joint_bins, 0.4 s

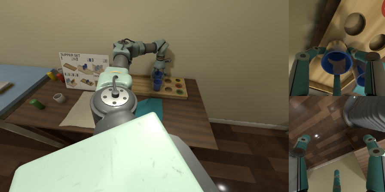R joints 96 49 -72 123 -125 135 116, 392 -223 278, 0 0 -100, 0 100 0, 142, tips 0 -82 147, 71 41 147, -71 41 147. L joints 76 75 -85 69 -120 97 -95, 435 620 84, 0 0 -100, 50 -87 0, 62, tips 0 38 146, 34 -20 146, -35 -20 146. Torso joints 368. Base. Head 65 50. Camera 57 71 598, 27 59 -77, 91 -42 0

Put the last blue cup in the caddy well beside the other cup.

128 128 128 128 128 128 128 255 128 128 128 128 128 128 128 128 128 128 129 128 129 128 128 129 120 128 147 134 152 114 137 105 114 137 128 128 128 128 128 128
